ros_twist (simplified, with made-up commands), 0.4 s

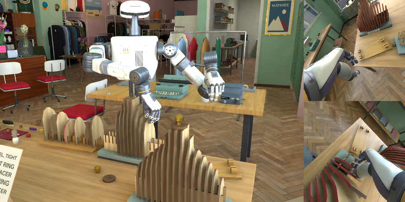R 566 124 218, -12 -32 -94, 21 92 -34, 3, tips 15 40 124, 21 59 126, 5 57 124, -10 40 67, -22 39 60. L 440 440 293, 0 0 -100, -98 -17 0, 23, tips 15 -28 124, 23 -66 126, 6 -66 125, -10 -40 66, -21 -39 59. Base. Camera 1792 227 637, -96 -7 -26, -7 100 -1

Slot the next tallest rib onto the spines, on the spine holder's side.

right_twist: {linear: {x: 0.001, y: 0.005, z: 0.028}, angular: {x: 0.00, y: 0.00, z: 0.00}}
right_gripper: {position: 0.009}
right_thumb: {thumb_x: 0.001, thumb_y: -0.029, thumb_z: 0.009}
right_index: {index_x: -0.001, index_y: 0.014, index_z: 0.003}
right_middle: {middle_x: 0.000, middle_y: 0.013, middle_z: 0.003}
right_ring: {ring_x: 0.000, ring_y: 0.000, ring_z: 0.000}
right_little: {little_x: 0.000, little_y: 0.000, little_z: 0.000}
left_twist: {linear: {x: 0.000, y: 0.000, z: 0.000}, angular: {x: 0.00, y: 0.00, z: 0.00}}
left_gripper: {position: 0.023}
left_thumb: {thumb_x: 0.000, thumb_y: 0.000, thumb_z: 0.000}
left_index: {index_x: 0.000, index_y: 0.000, index_z: 0.000}
left_middle: {middle_x: 0.000, middle_y: 0.000, middle_z: 0.000}
left_ring: {ring_x: 0.000, ring_y: 0.000, ring_z: 0.000}
left_little: {little_x: 0.000, little_y: 0.000, little_z: 0.000}
cmd_vel: {linear: {x: 0.000, y: 0.000}, angular: {z: 0.000}}
